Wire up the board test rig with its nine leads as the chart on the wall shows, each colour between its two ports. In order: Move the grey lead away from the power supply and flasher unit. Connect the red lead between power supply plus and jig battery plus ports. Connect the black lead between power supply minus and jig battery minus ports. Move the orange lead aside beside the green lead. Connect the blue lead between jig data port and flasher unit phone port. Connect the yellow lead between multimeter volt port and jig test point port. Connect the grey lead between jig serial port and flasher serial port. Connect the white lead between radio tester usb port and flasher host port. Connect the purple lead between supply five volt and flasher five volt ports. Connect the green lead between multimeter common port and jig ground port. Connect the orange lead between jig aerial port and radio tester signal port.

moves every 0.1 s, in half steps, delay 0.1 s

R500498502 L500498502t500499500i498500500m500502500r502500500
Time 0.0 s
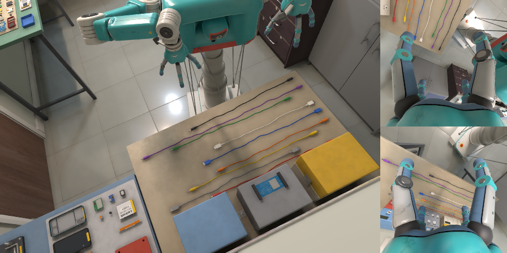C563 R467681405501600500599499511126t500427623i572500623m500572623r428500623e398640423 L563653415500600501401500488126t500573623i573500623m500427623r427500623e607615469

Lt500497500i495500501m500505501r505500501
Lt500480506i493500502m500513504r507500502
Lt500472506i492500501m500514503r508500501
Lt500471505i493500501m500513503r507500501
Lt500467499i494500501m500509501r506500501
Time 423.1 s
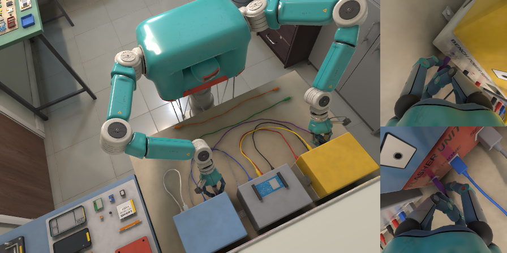C563 R494745300521583448468556576000t500524580i514500623m500495597r487500623e419668331 L603745348523583449534444424000t500476579i510500621m500505597r491500621e612653425

L502498498498500500500
L502500498494500499500
L502500498492500497500
L502500498492500497500
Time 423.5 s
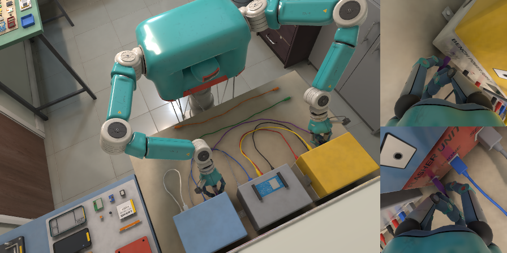C563 R494744300521583448468556576000t500524579i514500623m500495597r487500623e419668331 L603746348523582447534442425000t500476580i510500621m500505597r491500621e613654425

L500500498494500497500
L500498498496500497500
hold
hold
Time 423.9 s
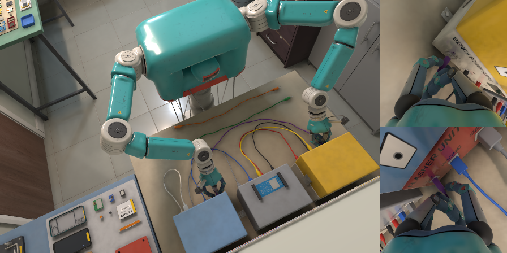C563 R494745300521583448468556576000t500524580i514500623m500495597r487500623e419668331 L603746348525580445532440427000t500476580i510500621m500505597r491500621e614655426

Li501500498r499500498
Li507500500r493500500
Li507500500r493500500
Li507500499r493500499
L500498502i506500501r493500501
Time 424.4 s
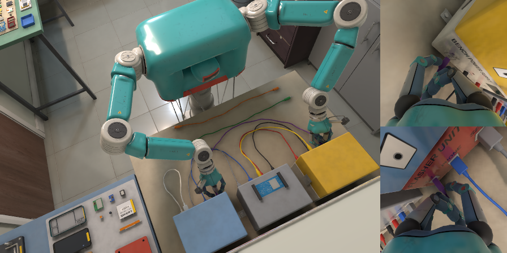C563 R494745300520583448468556576000t500524580i514500623m500495597r487500623e419668331 L604746347525579445532439427000t500476580i514500621m500505597r487500620e614655426

Li502500502r497500502
Li500500503r499500503
Li498500502r502500502
hold
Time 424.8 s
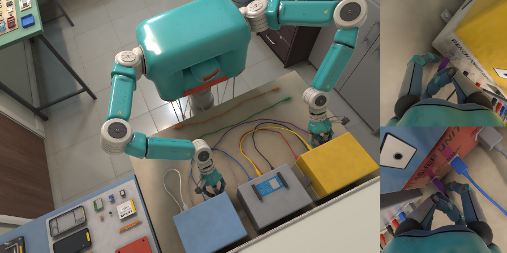C563 R494745300520583448468556576000t500524580i514500623m500495597r487500623e419668331 L604746347525579445532439427000t500476580i519500622m500505597r481500622e614656426

hold
hold
L497498506502500500500
L494498511
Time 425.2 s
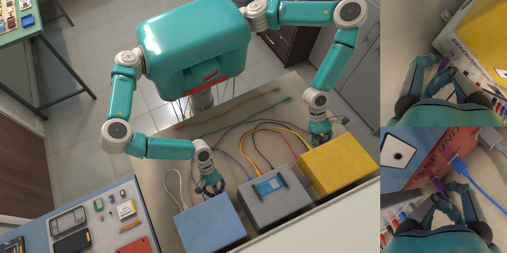C563 R494745300520583448468556576000t500524580i514500623m500495597r487500623e419668331 L604746347525580445532439427000t500476579i517500623m500505597r483500623e614656426

L494496515504498503500
L496496516506498503500
L496498512
L497498510502500500500
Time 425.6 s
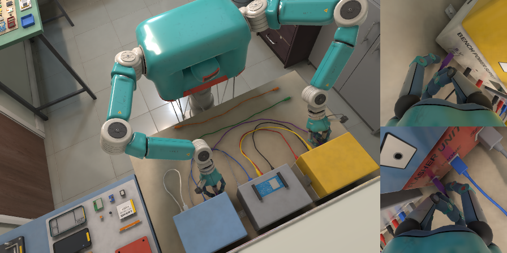C563 R494745300521583448468556576000t500524580i514500623m500495597r487500623e419668331 L603746350524582447534442426000t500476580i517500623m500505597r483500623e614654426

hold
hold
L500498502
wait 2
L498498500
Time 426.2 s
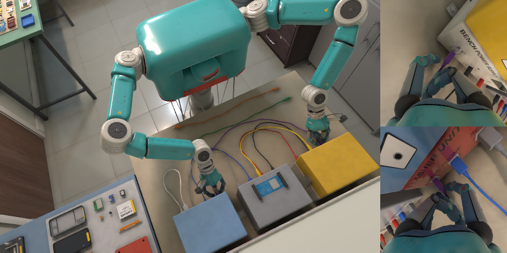C563 R494745300520583448468556576000t500524580i514500623m500495597r487500623e419668331 L602746351524582448534443425000t500476579i517500623m500505597r483500623e614654427

L496500499
hold
hold
hold
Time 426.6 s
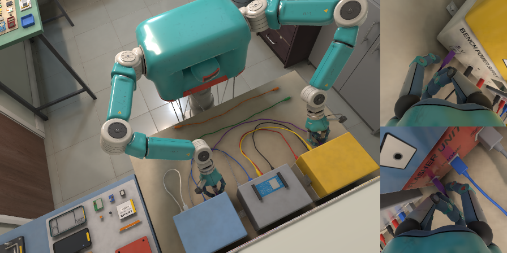C563 R494745300520583448468556576000t500524580i514500623m500495597r487500623e419668331 L602747351524582448534443425000t500476580i517500623m500505597r483500623e614654426

Li493500500r507500500
hold
Li493500500r507500500
Li492500499r508500499
hold
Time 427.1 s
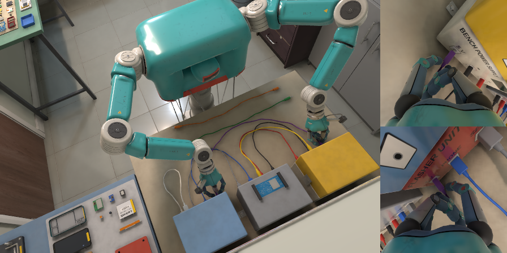C563 R494745300520583448468556576000t500524580i514500623m500495597r487500623e419668331 L602747351524582448534443425000t500476579i511500623m500505597r489500623e614654426

hold
Li492500497r506500498
Li489500495r509500496
Li487500492r511500494
Li485500491r514500492
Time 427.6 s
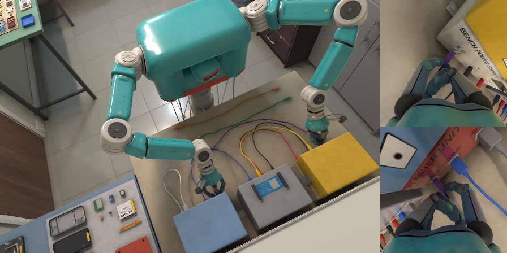C563 R494745300520583448468556576000t500524579i514500623m500495597r487500623e419668331 L602747351524582448534443425000t500476580i508500624m500505597r492500624e614654426

Lr515500491
Li485500490
hold
L502496500
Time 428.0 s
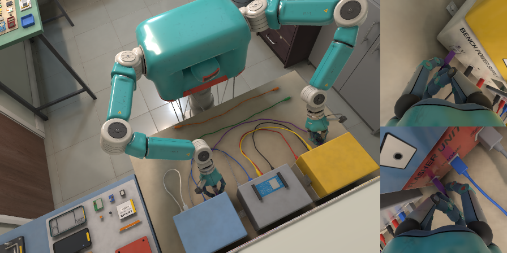C563 R494745300521583448468556576000t500524580i514500623m500495597r487500623e419668331 L602747351524582448534443425000t500476580i507500623m500505597r492500623e614654426

L502496498
L505494495
L506494489
L506494487
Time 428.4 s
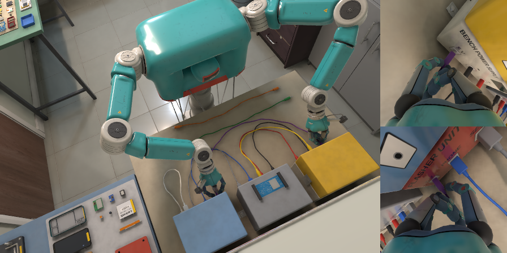C563 R494744300521583448468556576000t500524580i514500623m500495597r487500623e419668331 L602747351524582448534443425000t500476580i507500623m500505597r493500623e614654426

L506494487i496500499r504500498
Li495500498r506500497
Li493500498r508500495
Li490500496r511500493
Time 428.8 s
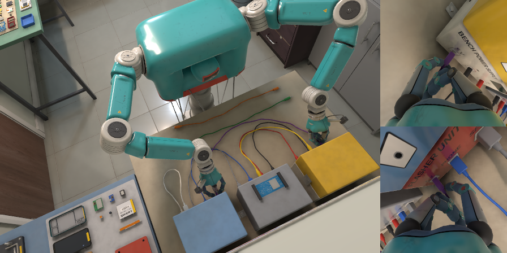C563 R494744300521583448468556576000t500524580i514500623m500495597r487500623e419668331 L602747350524583449534444425000t500476580i508500623m500505597r492500623e613654426

Li488500495r513500492
Li487500493r514500492
L506494487
L508494485
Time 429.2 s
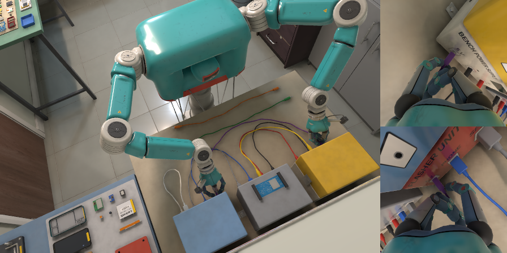C563 R494744300521583448468556576000t500524580i514500623m500495597r487500623e419668331 L603747350524583449534444425000t500476579i507500623m500505597r492500623e613654426

L507492483
L505492481i498500498r504500499
Li496500497r506500498
L506496489498500500500i494500496r508500498
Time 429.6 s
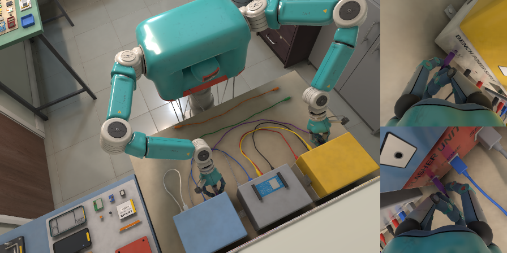C563 R494744300521583448468556576000t500524580i514500623m500495597r487500623e419668331 L603746349524583449534444425000t500476580i508500623m500505597r492500623e613654425

L506496489i491500495r510500496
Li488500494r511500495
Lr512500494
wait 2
L505496493
L503496496
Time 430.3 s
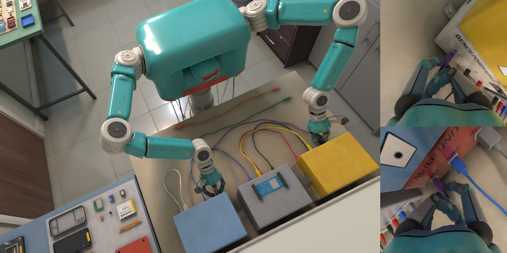C563 R494744300521583448468556576000t500524580i514500623m500495597r487500623e419668331 L603746349523583449534444425000t500476580i508500623m500505597r493500623e613654425

L502496500
L500498502
hold
hold
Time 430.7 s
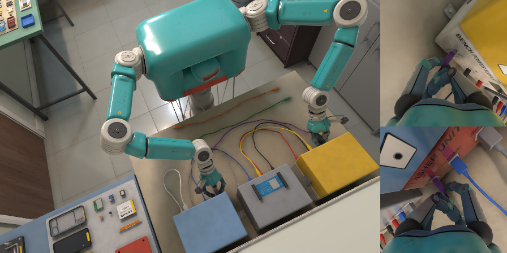C563 R494745300521583448468556576000t500524580i514500623m500495597r487500623e419668331 L603746349524582448534443425000t500476580i508500623m500505597r493500624e613654426

hold
Li507500500r493500500
hold
Li507500500r493500500
Li506500500r492500500
Li501500500r498500500
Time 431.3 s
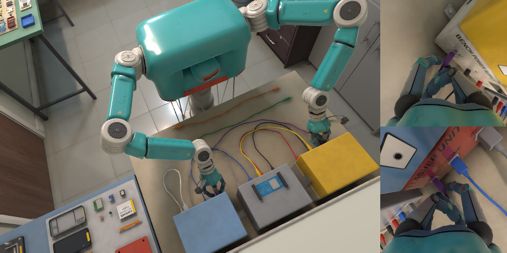C563 R494745300520583448468556576000t500524580i514500623m500495597r487500623e419668331 L603747349524582448534443425000t500476580i514500623m500505597r488500623e613654426

Li499500500
Lr502500500
Li498500500
hold
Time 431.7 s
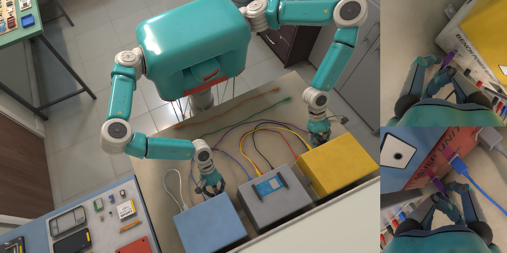C563 R494745300520583448468556576000t500524580i514500623m500495597r487500623e419668331 L603747349524582448534443425000t500476580i515500623m500505597r486500623e613654426

L500496502
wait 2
R491486521 L490486523
R481472544498500498500e481474503 L481472544
R472454565498502498500 L472456565500496500500
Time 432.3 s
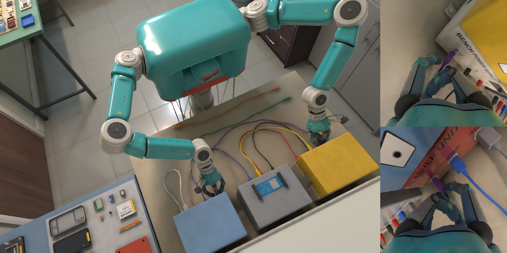C563 R493744301520583448468556577000t500524580i514500623m500495597r487500623e418667331 L602746351524582448534443425000t500476580i514500623m500505597r487500623e614654427

R469444574498508498500 L467446574500492500500
R472442563498520498500 L470442562500482500500
R480444541500530500500 L478444541500470500500
R486446528500536500500 L482446528500464500500
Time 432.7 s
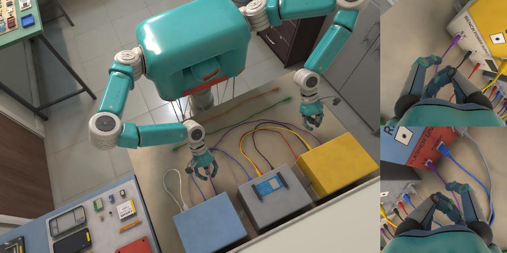C563 R487733315518582445475558578000t500524580i514500623m500495597r487500623e413659332 L596735365528582450540443428000t500476580i513500623m500505597r487500623e616648437

R488448526500536500500 L482446524500464500500
R488448526500536500500 L482448524500464500500
R488450525502536502500 L482448524500464500500
R488456526502536502500 L482454524500464500500
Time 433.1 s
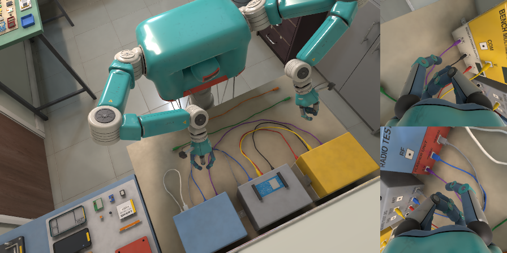C563 R484722321503582442497558582000t500524580i514500623m500495597r487500623e417653334 L592724370540582459558443442000t500476579i513500623m500505597r487500623e613642437

R486464528500536500500 L482464524502464498500
R483482530500536500500e525482508 L480480525500464498500
R481496532500536500500e526494504 L479496529500464500500
R481504534500536500500e528502502 L479504531500464500500
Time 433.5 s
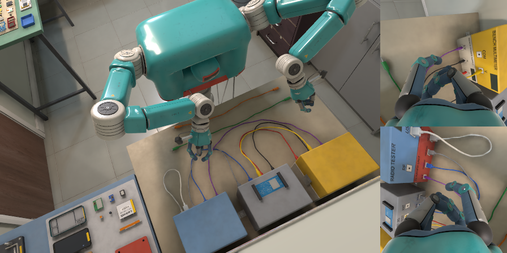C563 R480715327487582444519557580000t500524579i514500623m500495597r487500623e422648336 L588716376550582472571442460000t500476580i513500623m500505597r487500623e609637432

R482506536500536500500 L479506531500464500500
R481506534500536500500 L479506533500464500500
R481506534500536500500 L479506531500464500500
R480506535500536500500e523494506 L479506531500464500500e478496470
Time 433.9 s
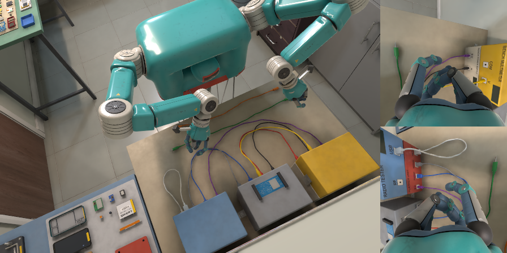C563 R475717335472582450540557571000t500524580i514500623m500495597r487500623e427648336 L584718383556582486580442481000t500476580i513500623m500505597r487500623e605636425

R481506534500536500500e525482512 L479506531500464500500
R481506534502536500500e519488509 L481504532500464500500
R481508534502536500500 L479508531500464502500
R478516535500536500500 L479516533500464500500
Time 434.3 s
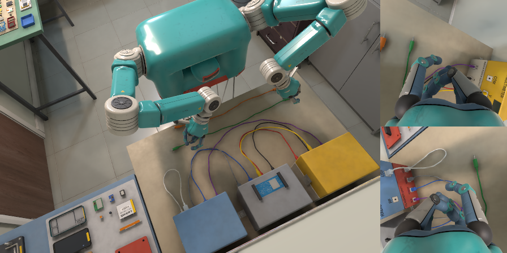C563 R471718342459582459558557557000t500524580i514500623m500495597r487500623e432646338 L580720390558582502582442504000t500476580i513500623m500505597r487500623e600636419

R476530537500536500500 L479528533500464500500
R478556537502530500500 L479556533500470500500
R480578537502522500500 L479580533500478500500
R481578532500516500500 L483578530500484502500
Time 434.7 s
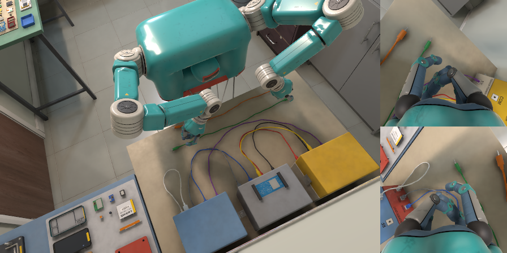C563 R466726350450582472571557541000t500524580i514500623m500495597r487500623e435652336 L575727398555582517578442525000t500476580i513500623m500505597r487500623e598641412

R484564526500512498500 L486564526500486502500
R489544521500508498500 L489546519500490500500e490534474
R492530515500506500500 L492530511500494500500
R497514508 L495514507
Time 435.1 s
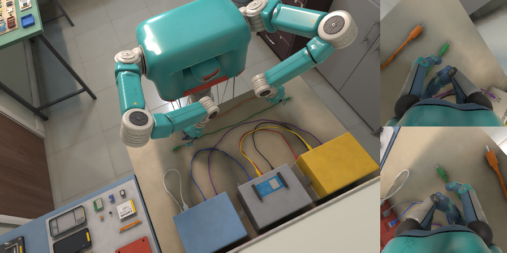C563 R463741356448582477575557533000t500524580i514500623m500495597r487500623e438662334 L572742403553582523575442533000t500476579i513500623m500505597r487500623e596651404

R500502502
hold
hold
R488500496 L509498505
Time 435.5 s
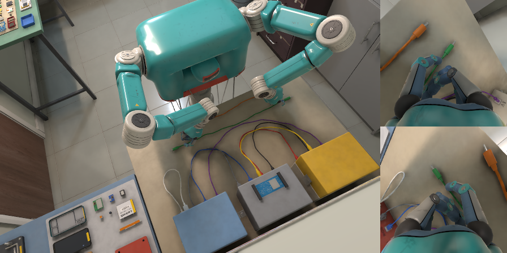C563 R462743357447582477575558532000t500524579i514500623m500495597r487500623e438664334 L571745404552582524575442534000t500476580i513500623m500505597r487500623e596653403

R475502492500502500500 L521502511
R461502488 L530504517500502500500
R456504485500502500500 L536506518
R468512487e471498494 L528512514
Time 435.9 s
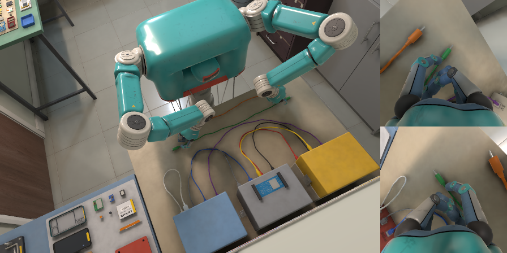C563 R457744355447582478575557532000t500524580i514500623m500495597r487500623e433664333 L575745406552582523575443533000t500476580i513500623m500505597r487500623e599653406

R481516493 L515516508
R492516497 L508516503
R498516502 L502514502
R500512502 L500510500
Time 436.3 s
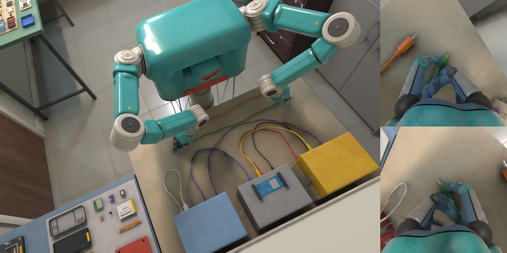C563 R452748353447582478576557531000t500524580i514500623m500495597r487500623e429665332 L579749408552582523575443533000t500476580i513500623m500505597r487500623e602655408

R500508502 L500510500
R500508502 L498508502
R500508502 L498506502
Ri499500500 L498508502i500500501
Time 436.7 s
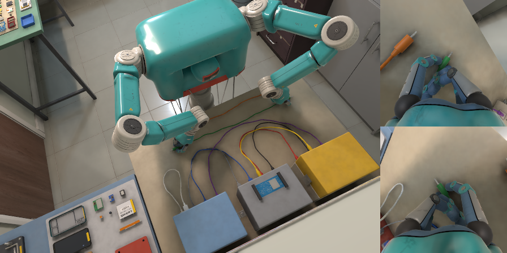C563 R452750353447582478576558531000t500524580i514500623m500495597r487500623e430667332 L579751407553582523575442533000t500476580i513500623m500505597r487500623e602657407

hold
Li501500502r500500501
hold
Ri498500501 Li503500502
Li492500500r508500500
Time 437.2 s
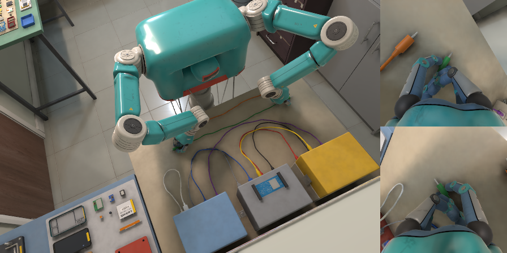C563 R452750353446581478575558531000t500524580i513500623m500495597r486500623e430667332 L579751408553581523574442533000t500476579i512500623m500505597r486500623e601657407

Li485500491r515500491
Lr515500491
Li487500491r512500492
Ri502500500 Li490500494r510500494
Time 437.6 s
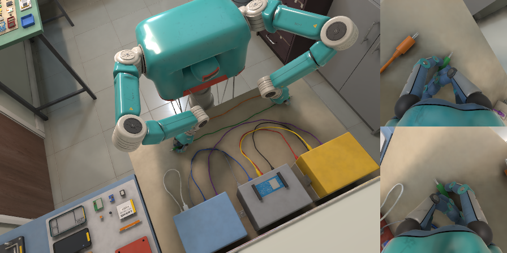C563 R452750353446581478575558531000t500524580i512500623m500495597r486500623e430667332 L579751408553581524574442533000t500476580i510500622m500505597r490500622e601657407

Ri503500499r501500500 Lr509500495
Ri504500499r502500500 Li490500495r509500496
Lr508500496
Ri502500501 Li491499496
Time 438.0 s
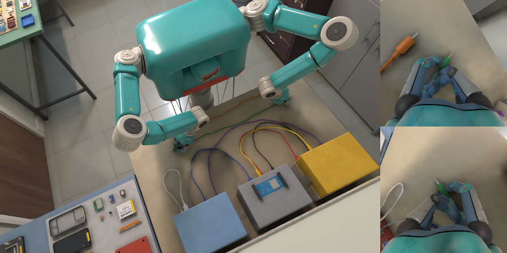C563 R452750352447581478575558531000t500524580i514500622m500495597r488500622e430667332 L579751408553581524574442533000t500476580i510500621m500505597r490500621e601658407

Ri500500502r499500501 Li492499496r507499496
Li492499496r507499497
Ri498500501r498500501 Li492499497r507499497
R500508502i498500501r498500501 Li493499497r506499498
Rr497500501 Li490500496r511500496
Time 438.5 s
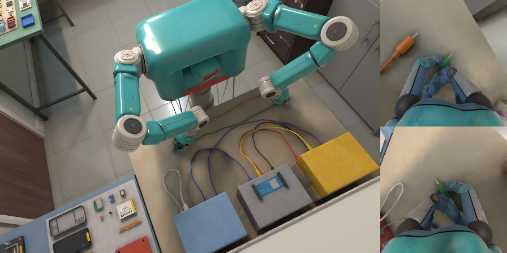C563 R452750353446581478576558531000t500524579i513500623m500495597r487500623e430667332 L579751408553581524575442533000t500476580i510500621m500505597r490500621e602658407

Ri499500502 Li485500491r515500491
hold
Ri501500502r498500502
Lr514500491
hold
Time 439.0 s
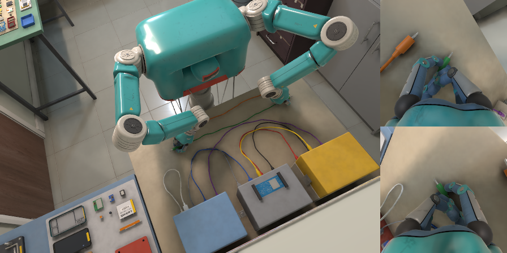C563 R452750353446581478575558531000t500524580i511500623m500495597r486500623e430667332 L579751408553581523575442533000t500476580i510500621m500505597r490500621e602658407

Ri502500499r501500499
Ri504500499r501500499 Li486500491
Ri506500499
hold
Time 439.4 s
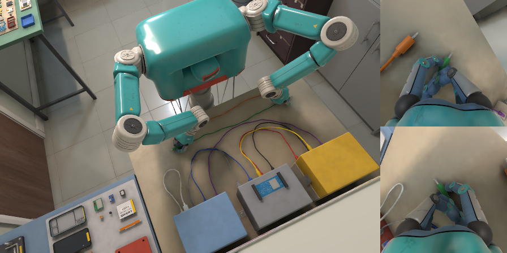C563 R452750353446581478575558531000t500524580i513500623m500495597r487500623e430667332 L579751408553581524575442533000t500476580i510500621m500505597r490500621e602658407

Ri504500501r500500501
Ri502500503r499500503
hold
Ri493500500r509500498
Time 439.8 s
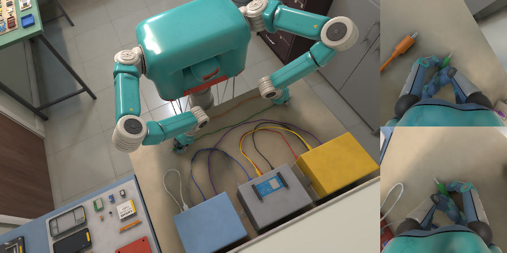C563 R452750352447581477576558530000t500524580i515500622m500495597r488500622e430667332 L579752408553581524575442533000t500476580i510500621m500505597r491500621e602658407

Ri485500492r515500491
hold
Ri489500493r510500493
Ri491501495
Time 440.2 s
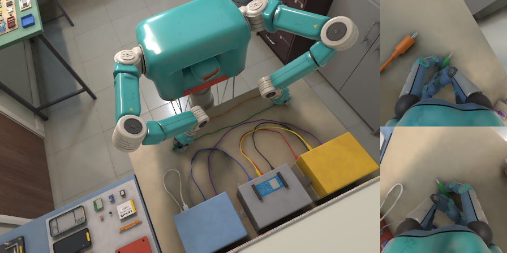C563 R452750353446581478575558531000t500524580i512500621m500495597r492500621e430667332 L579752408553581524575442533000t500476579i510500621m500505597r491500621e602658407

Ri491501496r509500495
Ri492501496
Ri492501497r509501495
Ri493501497r509501495
Ri493501497r509501495
Ri494502498r509501495
Ri494502498r509501495
Ri495502499r508501495
